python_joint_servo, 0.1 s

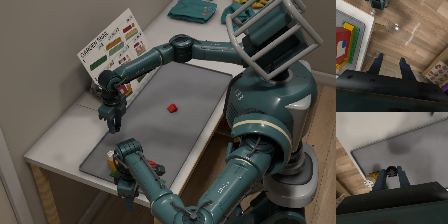R joints 88 4 -91 58 -91 88 -112, 550 1 119, 0 -1 -100, -23 -97 1, 30. L joints 95 73 -96 120 90 -88 -131, 381 315 140, 0 1 -100, -4 100 1, 46. Torso joints 356. Base. Camera 73 1073 1188, 19 -73 -65, -97 -25 -1
right.servo_j([1.535, 0.070, -1.592, 1.021, -1.589, 1.538, -1.954])
right.gripper.move(0.030)
left.servo_j([1.653, 1.268, -1.675, 2.087, 1.574, -1.541, -2.281])
left.gripper.move(0.046)
torso.move(0.356)
base.move(0.000, 0.000, 0.000)

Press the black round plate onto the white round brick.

right.servo_j([1.541, -0.093, -1.588, 0.902, -1.584, 1.548, -1.937])
right.gripper.move(0.019)
